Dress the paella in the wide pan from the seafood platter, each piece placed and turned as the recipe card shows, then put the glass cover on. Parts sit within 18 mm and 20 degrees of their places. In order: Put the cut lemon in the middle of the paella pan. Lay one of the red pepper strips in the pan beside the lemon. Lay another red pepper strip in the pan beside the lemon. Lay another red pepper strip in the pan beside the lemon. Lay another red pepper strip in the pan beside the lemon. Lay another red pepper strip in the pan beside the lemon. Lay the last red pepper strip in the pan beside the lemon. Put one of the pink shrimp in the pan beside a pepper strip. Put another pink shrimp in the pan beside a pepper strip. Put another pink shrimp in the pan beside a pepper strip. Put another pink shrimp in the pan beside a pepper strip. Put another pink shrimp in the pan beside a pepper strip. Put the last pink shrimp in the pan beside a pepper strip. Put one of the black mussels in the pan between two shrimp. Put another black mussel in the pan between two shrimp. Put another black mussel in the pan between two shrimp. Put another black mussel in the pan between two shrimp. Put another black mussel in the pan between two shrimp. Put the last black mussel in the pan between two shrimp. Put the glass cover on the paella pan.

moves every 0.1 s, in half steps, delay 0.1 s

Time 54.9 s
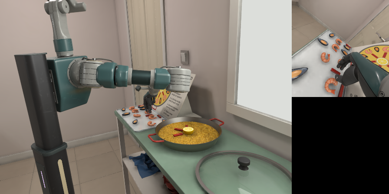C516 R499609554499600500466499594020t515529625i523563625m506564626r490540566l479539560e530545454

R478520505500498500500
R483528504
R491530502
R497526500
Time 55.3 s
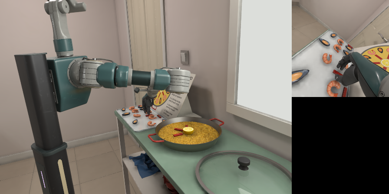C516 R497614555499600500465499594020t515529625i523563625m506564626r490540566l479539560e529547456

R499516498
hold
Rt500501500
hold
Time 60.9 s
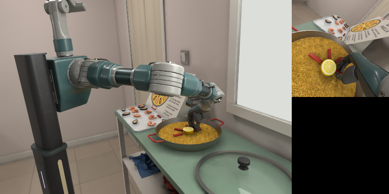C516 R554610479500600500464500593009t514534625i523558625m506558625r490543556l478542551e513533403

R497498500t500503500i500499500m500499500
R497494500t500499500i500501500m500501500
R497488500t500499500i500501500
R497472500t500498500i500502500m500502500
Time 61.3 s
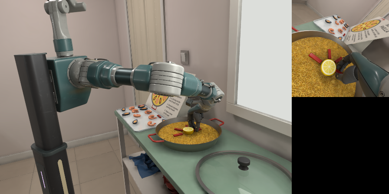C516 R554610479500600500464500593012t514533625i523559625m506559626r490543556l478542551e513533403

R493458504t500498500i500503500m500503500
R478458524500502500500t500496500i500504500m500504500
R461468547i500502500r500499502l500499501
R446478570500502500500t501498499i500501500r500498506l501498505
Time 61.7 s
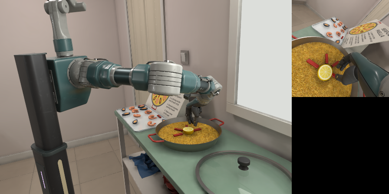C516 R550602484500600500465500594019t514529625i524563625m506563626r490543556l478542551e512532402

R437486583t501500499i500501500r500499504l500498503
R431492588500502500500m500501500r500497504l501498505
R431494588500504500500r500498504l500500503
R432496590
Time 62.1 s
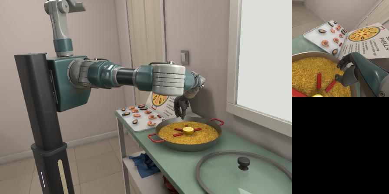C516 R537600503500600500467500594019t515529624i524564625m506564626r490539562l478539557e516534408

R432498590l500500502
R433500591502502499500r500500502l501499502e534510561
R436498594502504499500e533504566
R439496595r500501501
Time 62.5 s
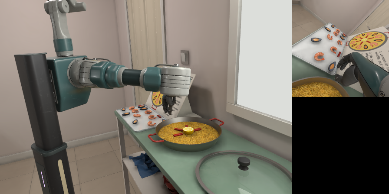C516 R523600522500600500469500595020t515529624i524564625m506564626r490539565l479539559e523537421

R439500595501502502500r500501501
R440498596
R443498596500504500500
R447498598e516504599
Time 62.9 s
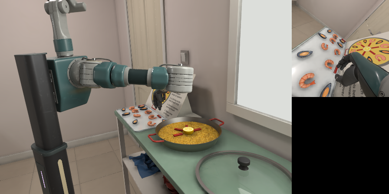C516 R511600543499600500470500595020t515529624i524564625m506564626r490540566l479539559e529540441

R448498600e509506603
R450498601502502499500e502508604
R451500600e495510602
R455500602502504499500e488506605
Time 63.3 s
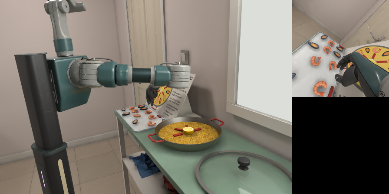C516 R501600565499600500472500596020t515529624i524564625m506564626r490540566l479539559e530542464

R457500603
R457502603502502499500
R458508602502502499500
R461516602
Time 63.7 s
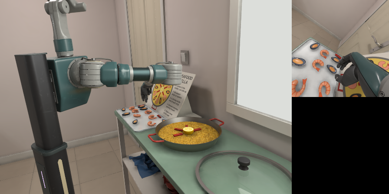C516 R492601590500600500474500596020t515529624i524564625m506564626r490540566l479539559e524543486

R464524597502504499500
R471534577e454518576
R479538552
R490524525
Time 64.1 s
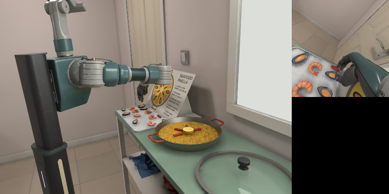C516 R487607604500600500475500597020t515529624i524564625m506564626r490540566l479539559e515547502

R497510505
R500500500
hold
R493500498t500502500i500498500m500497499
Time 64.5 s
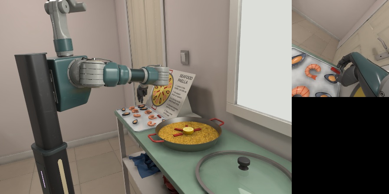C516 R487609605500600500475500597020t515529624i524564625m506564626r490540566l479539559e514548503

R475500487t500504500i500496500m500494499
R458500473m500495500
R452498465500502500500t500504500i500496500m500496500
R454502468t500504500i500496500
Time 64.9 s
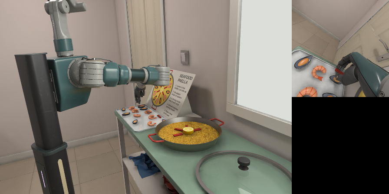C516 R480609601500600501476500597011t515533624i524560625m506559625r490540566l479539559e516548501

R470516481t500499500i500501500m500499500
R486532493t500504499i500499499m500497499r500500499
R497530500t500501500i500499500m500499500r499500500e495510504
R497522500t500503500i500499500r499500500
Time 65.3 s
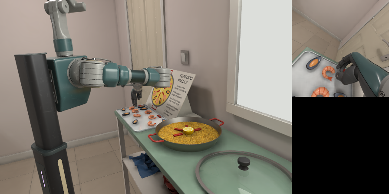C516 R477614598500600500476500597006t515536624i524558625m506556625r490540566l479539559e516550501

R497510500t500505498i499497499m500499499r500501498l500501498
R499504498t501509497i499496498m500496498r500500497l501500497
R506500500t500499500i500501500m500501500r500500501l500500501
R511498501t500500501i500501501m500500501r500500501l500500501
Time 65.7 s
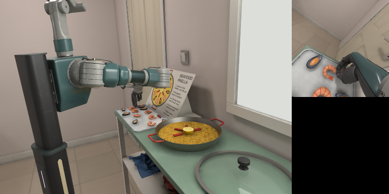C516 R477615598500600500476500597000t516542622i523555624m506554623r490540564l479539557e515550501

R514498501t500503499i500499500m500499500r500501498l500501498
R514498501m500497499r500500497l501500497
Rt500505498m500497499r500500497l501500497
R500496500t499494502i501501501m500503501r500500502l500499503
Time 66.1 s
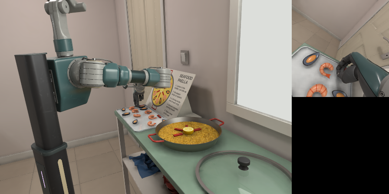C516 R480615599500600500476500597000t516544622i523555624m506553624r490540562l479540556e516550500

R494480500t499493503r500501503l500499503
R496466501i501502501
R512470514m500501501r500500502l500500501
R531484526
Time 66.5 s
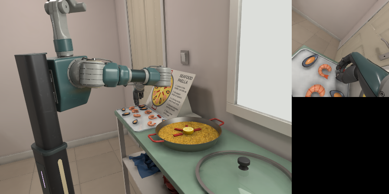C516 R481610600500600500476499597005t515537625i524557625m506557625r490541565l479539559e516548500

R541492536
R538492536
R523494520
R505496506
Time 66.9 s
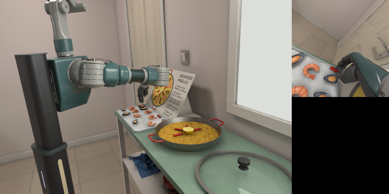C516 R489609606500600500476500597005t515537625i524557625m506557625r490540566l478539559e514548504

hold
hold
R477500501t500498500i500502500m500503500e495494510
R459502504t500497500i500503500m500504500
R466514503500498500500
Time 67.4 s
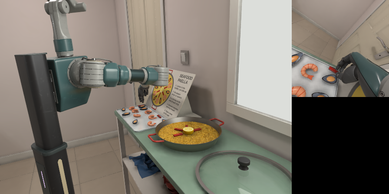C516 R486609607500600500476499597007t515536625i524558625m506558625r490540566l478539559e513547505

R486528499
R496528498
R499518498
hold
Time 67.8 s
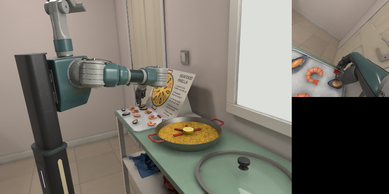C516 R484613607499600500475500597012t515534625i524560625m506561625r490540566l478539559e512550505

R497502497
R500502487
R502502477
R505502472
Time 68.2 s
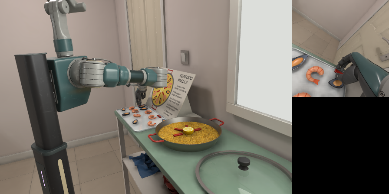C516 R484614606499600501475499597013t515534625i524562626m506561625r490540566l478539559e513551504

R505502469
R503502476i499499500
R501500486
R499492493
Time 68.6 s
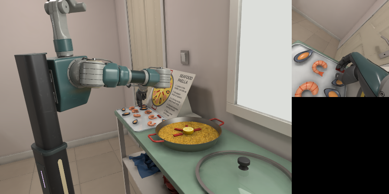C516 R485614600499600501475499597012t515534625i524560625m506560625r490540566l478539559e516550500

R500480497
R507470502
R513470502e504480499
R510482502
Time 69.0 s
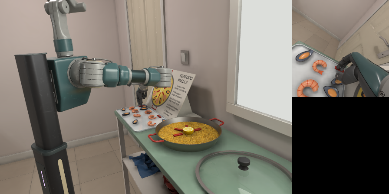C516 R487610600499600500475500597012t515534625i523560625m506561625r490540566l478539559e517548499

hold
hold
hold
R485504510500486500500t500497500i500502500m500502500
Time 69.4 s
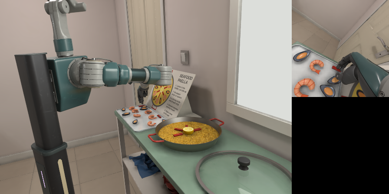C516 R488609600499600500475500597012t515534625i523560625m506561625r490540566l478539559e517547499

R477512520500474500500t500496500i500504500m500503500
R480522517500480500500
R491528505
R499524498
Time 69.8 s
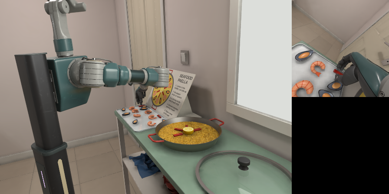C516 R485613603499600500463500593019t515530625i523564625m506563625r490540566l478539559e514551503

R499516498502500499500
R497506500
R497502497
R499500493
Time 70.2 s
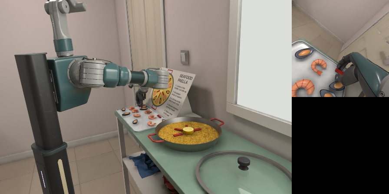C516 R485615603500600500463499593019t515530625i523564625m506564625r490540566l478539559e514552502

R501500492
R501500489
R502500487
R501498489
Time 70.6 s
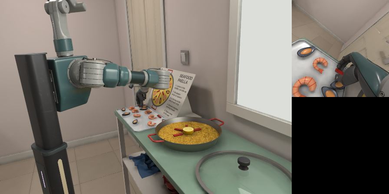C516 R486615601500600501463499593019t515530625i523564625m506564625r490540566l478539559e515552500

R499496493
R497488497
R500478500
R507470502
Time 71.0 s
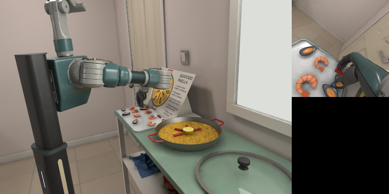C516 R486613600500600500463499593019t515530625i523564625m506564625r490540566l478539559e516551500

R512468505
R510478505
hold
R497498500
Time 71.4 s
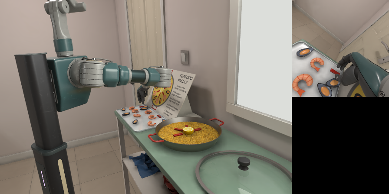C516 R488609601500600501463499593019t515530625i523564625m506564625r490540566l478539559e516549500

hold
R496500498
R489510499
R479520500500498500500e494506508
R482528500
